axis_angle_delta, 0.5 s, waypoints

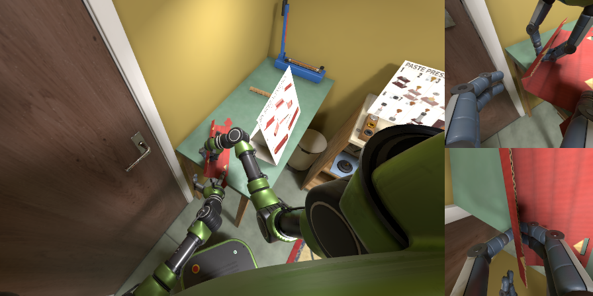R 559 -114 851, 15 30 -94, -42 -84 -34, 0, tips 0 -11 145, 12 3 144, -12 4 146. L 466 -63 851, 92 16 -35, 7 -96 -26, 120, tips 0 104 126, 12 -33 147, -12 -33 147. Base. Head -20 57. Camera 94 -23 1660, 51 -19 -84, -34 -94 0

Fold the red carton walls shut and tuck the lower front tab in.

right position: -0.4 -0.9 -0.9; rotation: 0.89 -0.45 -0.04 19.7; gripper: 0.0; thumb: 0.0 2.3 -1.3; index: 0.0 -1.3 -0.7; middle: 0.0 -2.2 -1.2
left position: 0.0 0.5 -1.2; rotation: 0.99 0.05 0.09 5.3; gripper: 11.9; thumb: 0.0 0.1 0.0; index: 0.0 0.0 0.0; middle: 0.0 0.0 0.0
base: 0.0 0.0 0.0
head: -0.1 0.0
